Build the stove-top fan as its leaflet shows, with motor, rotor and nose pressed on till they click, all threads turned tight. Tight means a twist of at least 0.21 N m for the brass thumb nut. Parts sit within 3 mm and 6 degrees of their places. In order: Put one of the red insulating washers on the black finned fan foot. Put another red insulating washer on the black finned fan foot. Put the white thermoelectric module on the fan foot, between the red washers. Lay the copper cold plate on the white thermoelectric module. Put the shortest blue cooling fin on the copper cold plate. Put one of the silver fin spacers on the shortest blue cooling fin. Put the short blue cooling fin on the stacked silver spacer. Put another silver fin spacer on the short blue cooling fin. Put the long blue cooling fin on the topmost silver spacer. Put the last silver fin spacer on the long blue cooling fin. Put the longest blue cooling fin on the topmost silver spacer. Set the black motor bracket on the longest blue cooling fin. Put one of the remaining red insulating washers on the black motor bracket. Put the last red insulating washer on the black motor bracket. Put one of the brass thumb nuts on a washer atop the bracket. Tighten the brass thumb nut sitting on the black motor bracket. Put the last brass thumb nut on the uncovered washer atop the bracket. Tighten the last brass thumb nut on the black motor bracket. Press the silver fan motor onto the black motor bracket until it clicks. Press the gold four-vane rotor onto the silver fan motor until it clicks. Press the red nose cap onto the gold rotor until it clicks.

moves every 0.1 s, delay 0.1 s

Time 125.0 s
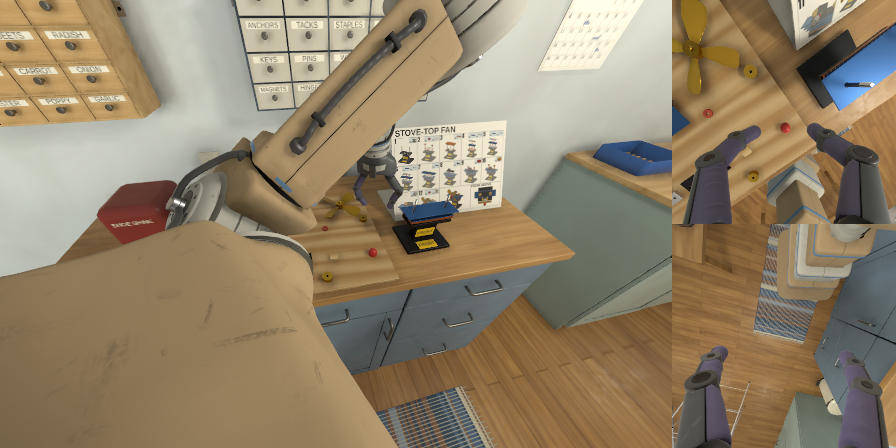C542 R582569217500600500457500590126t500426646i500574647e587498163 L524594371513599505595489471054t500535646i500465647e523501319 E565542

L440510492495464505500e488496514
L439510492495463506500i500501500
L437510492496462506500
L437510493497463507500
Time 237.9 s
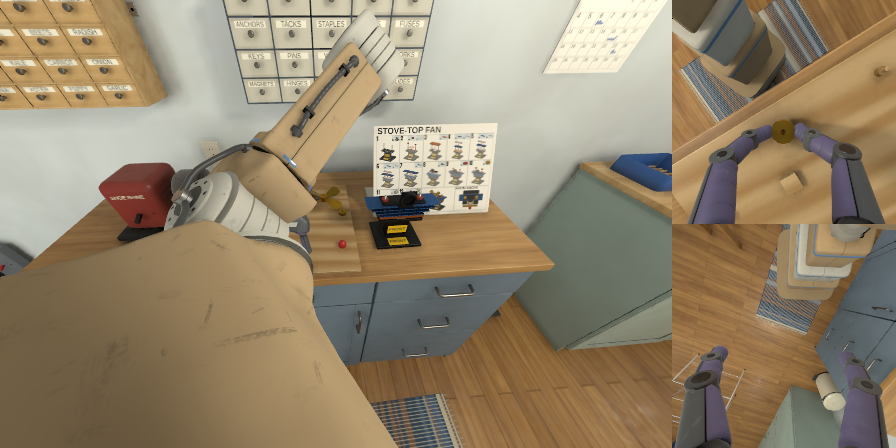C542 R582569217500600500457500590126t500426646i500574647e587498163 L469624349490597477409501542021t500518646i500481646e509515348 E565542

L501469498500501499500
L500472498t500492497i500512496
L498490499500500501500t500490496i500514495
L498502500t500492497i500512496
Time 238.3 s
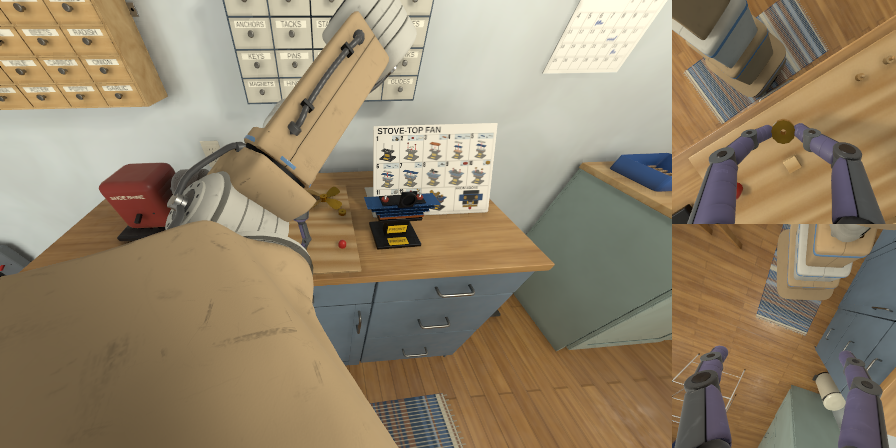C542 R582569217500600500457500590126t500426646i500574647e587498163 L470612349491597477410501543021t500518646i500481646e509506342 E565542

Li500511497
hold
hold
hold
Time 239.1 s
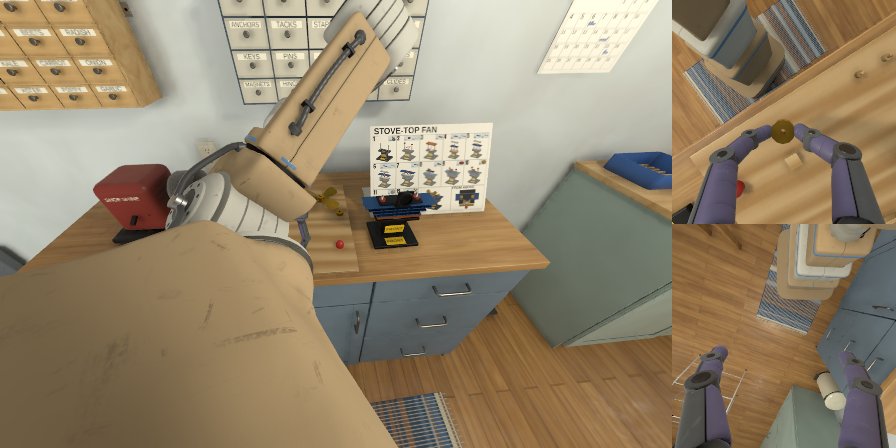C542 R582569217500600500457500590126t500426646i500574647e587498163 L469613349490597477409500542021t500518646i500480647e512507342 E565542

B514505450
B511504459
B507502477
hold
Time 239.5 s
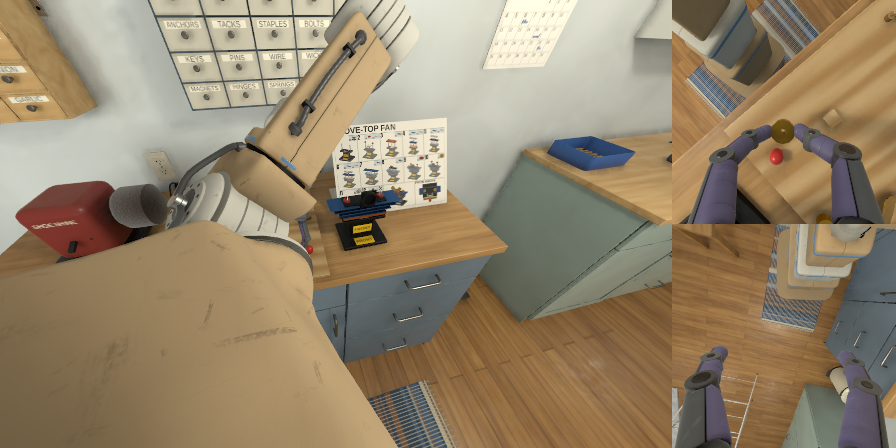C542 R582569217500600500457500590126t500426646i500574647e587498163 L469613349489597477409500542021t500518646i500480647e509506341 E565542

hold
hold
hold
hold
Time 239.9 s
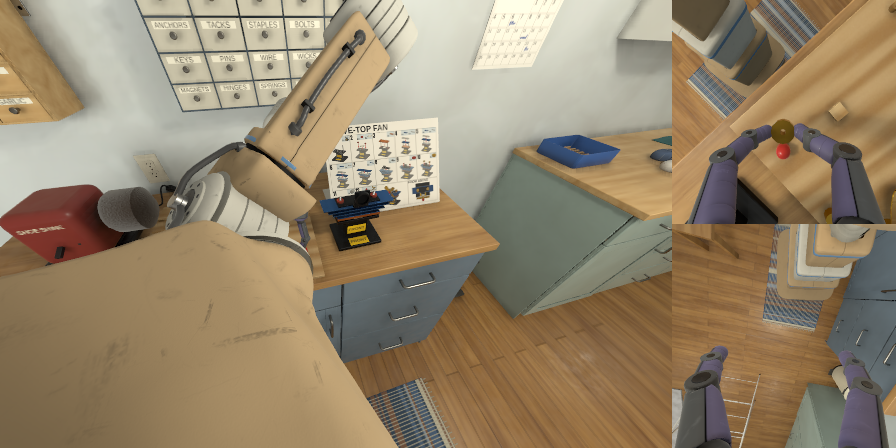C542 R582569217500600500457500590126t500426646i500574647e587498163 L469613349490597477409500542021t500518646i500480647e510507342 E565542

hold
hold
L500499499
L504492503500503498500
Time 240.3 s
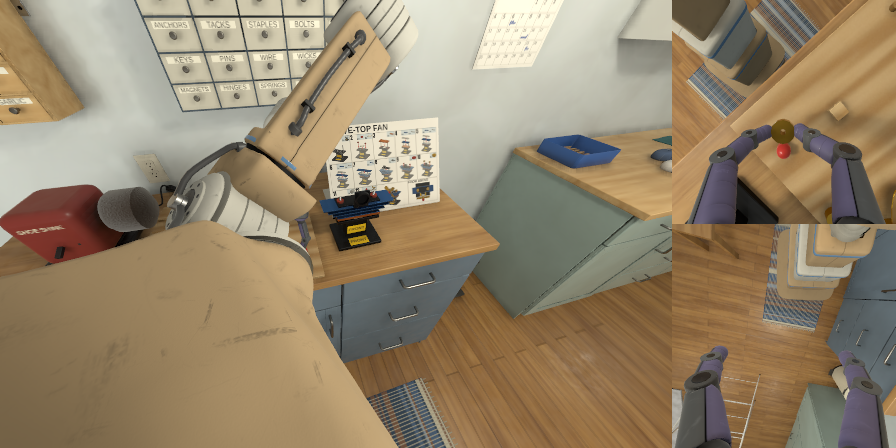C542 R582569217500600500457500590126t500426646i500574647e587498163 L469613349489597477409500542021t500518646i500480647e510507342 E565542

L510483508499506497500
L519472516497509498500
L527463524496511498500
L534457528496513499500i500513495
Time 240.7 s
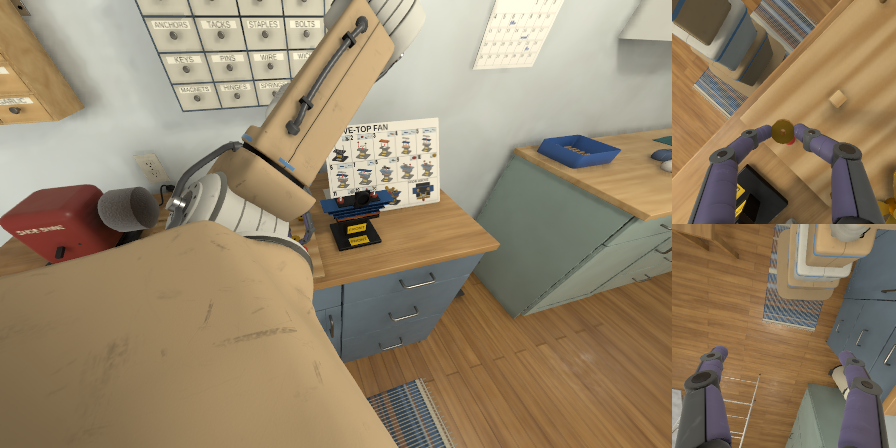C542 R582569217500600500457500590126t500426646i500574647e587498163 L474605353490597476413504550021t500518646i500480647e510502338 E565542

L537458529496514499500t500491497i500515494
L542461531496516499500t500489496i500518493
L546466530498517499500t500487495i500519492
L552473529500519499500t500486494i500521491
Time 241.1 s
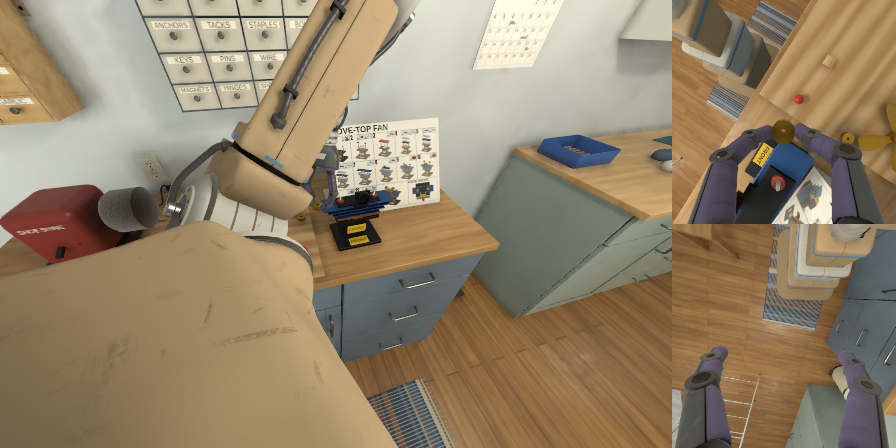C542 R582569217500600500457500590126t500426646i500574647e587498164 L490587366486595473426508566021t500518646i500481646e508495332 E565542

L556481526502521499500t500484493i500523490
L559491523504523499500
L559500520505523499500
L552507515505520499500
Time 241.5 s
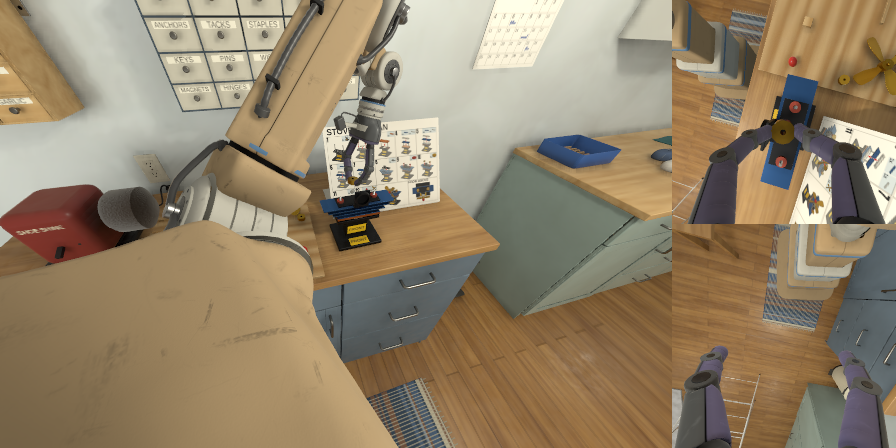C542 R582569217500600500457500590126t500426646i500574647e587498163 L514578379478596481450506586020t500518646i500481646e507497336 E565542

L539510510505516498500
L521511504503510498500
L507511500502505499500
Lt500487495i500520492
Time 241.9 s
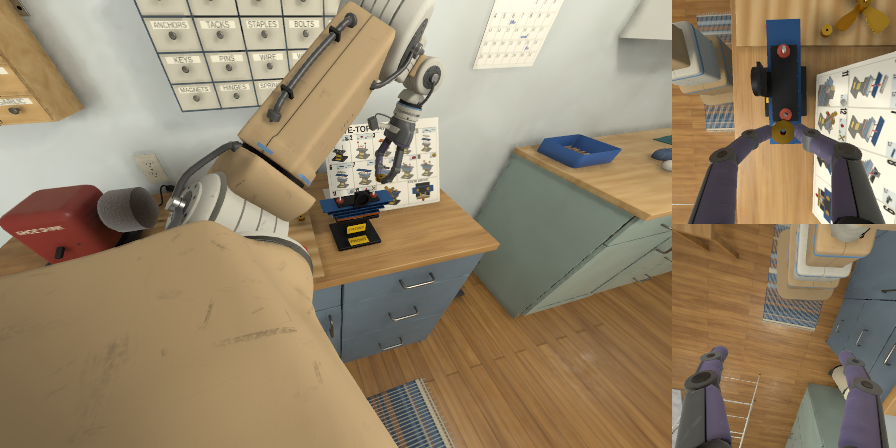C542 R581569217500600500457500590126t500426646i500574647e587498163 L530581384475597492472501596020t500518646i500481646e512505338 E565542

L499503498t500492498i500513496
Lt500494498i500511497
hold
hold
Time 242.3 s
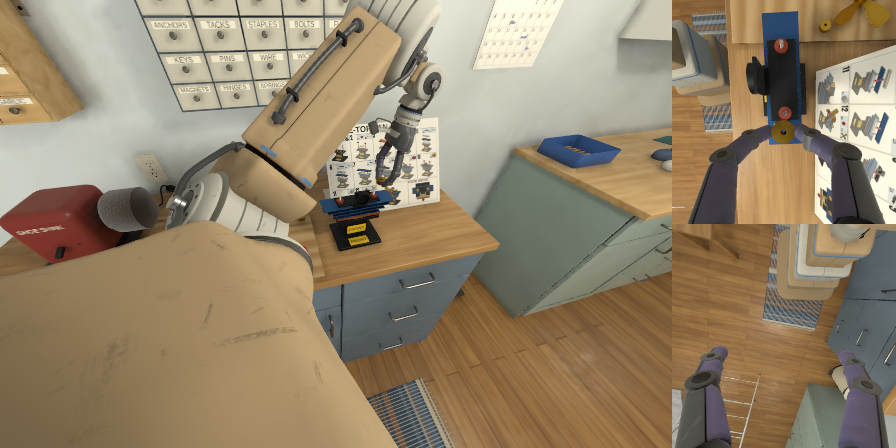C542 R582569217500600500457500590126t500426646i500574647e587498163 L531583385475597493473500596021t500519646i500481646e514506338 E565542

Li500511496
L499500498
hold
hold
hold
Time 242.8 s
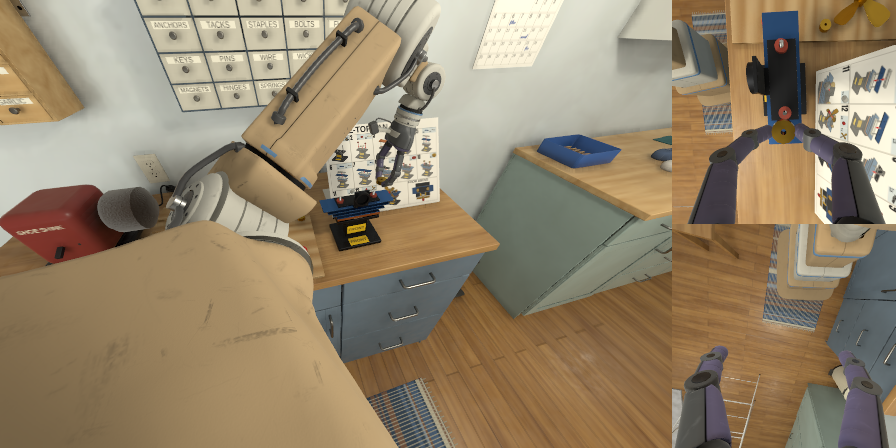C542 R582569217500600500457500590126t500426646i500574647e587498163 L531583385476597493473500596021t500519646i500481646e514506338 E565542

hold
hold
L499500497
hold
hold
L499501498
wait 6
L498501498
L497502498
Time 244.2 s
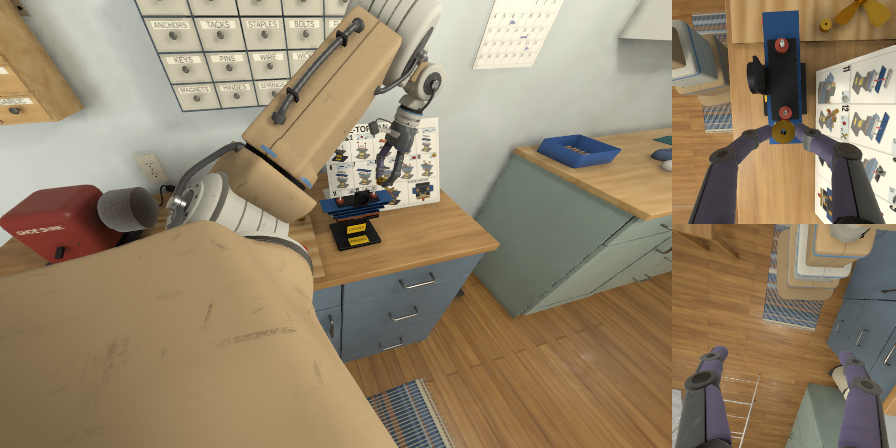C542 R582569217500600500457500590126t500426646i500574647e587498163 L531583385476597493473500596021t500519646i500481646e514506338 E565542

L495504497
L494505497
L495504497500499500500
L495504497
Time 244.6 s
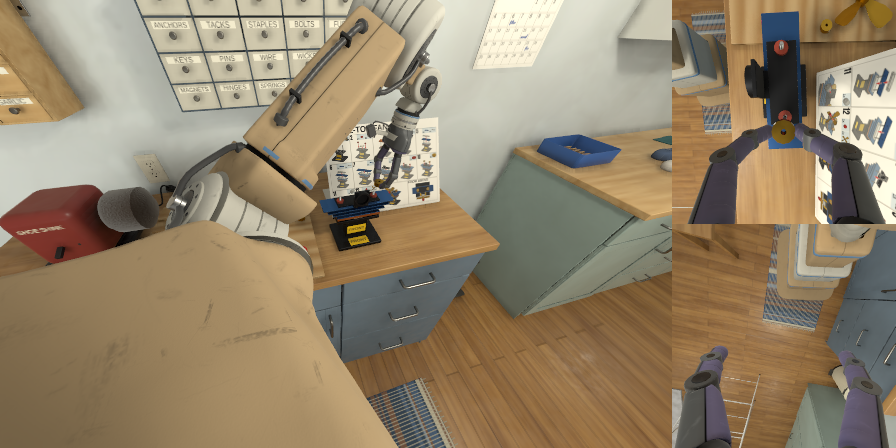C542 R582569217500600500457500590126t500426646i500574647e587498163 L529585384476597493473500596021t500519646i500481646e515506337 E565542

L495504498
L495504498
L495504497
L495504497
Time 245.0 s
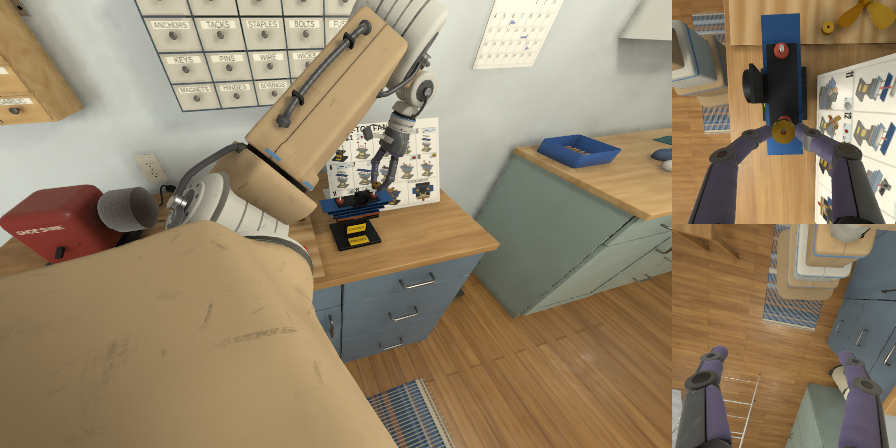C542 R582569217500600500457500590126t500426646i500574647e587498163 L528587384476597492472501596021t500519646i500481646e515506336 E565542

L496504498
L497505498
L499506498
L499506498
